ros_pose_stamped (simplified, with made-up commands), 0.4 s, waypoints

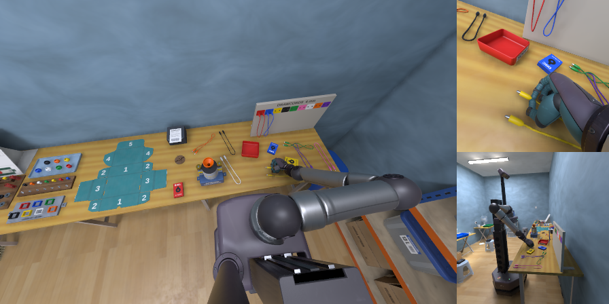R 397 -177 -6, 4 32 -95, 99 -15 -1, 0, tips 19 37 105, 19 52 106, 6 44 73, -10 40 65, -21 39 59. Base. Camera 8 145 901, 51 -5 -86, -10 -99 0
pose: {position: {x: 0.3973, y: -0.1767, z: -0.0057}, orientation: {x: -0.748, y: -0.643, z: -0.122, w: 0.109}}
gripper: {position: 0.0000}
thumb: {thumb_x: 0.0188, thumb_y: 0.0374, thumb_z: 0.1050}
index: {index_x: 0.0193, index_y: 0.0519, index_z: 0.1063}
middle: {middle_x: 0.0062, middle_y: 0.0437, middle_z: 0.0732}
ring: {ring_x: -0.0097, ring_y: 0.0404, ring_z: 0.0651}
little: {little_x: -0.0213, little_y: 0.0392, little_z: 0.0585}
base: {forward: 0.0000, left: 0.0000, turn_left: 0.000}

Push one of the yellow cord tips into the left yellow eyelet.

pose: {position: {x: 0.3963, y: -0.1772, z: -0.0082}, orientation: {x: -0.748, y: -0.643, z: -0.122, w: 0.109}}
thumb: {thumb_x: 0.0197, thumb_y: 0.0521, thumb_z: 0.0973}
index: {index_x: 0.0222, index_y: 0.0401, index_z: 0.0990}
middle: {middle_x: 0.0063, middle_y: 0.0438, middle_z: 0.0679}
ring: {ring_x: -0.0096, ring_y: 0.0400, ring_z: 0.0600}
little: {little_x: -0.0209, little_y: 0.0398, little_z: 0.0546}
base: {forward: 0.0001, left: 0.0000, turn_left: 0.000}
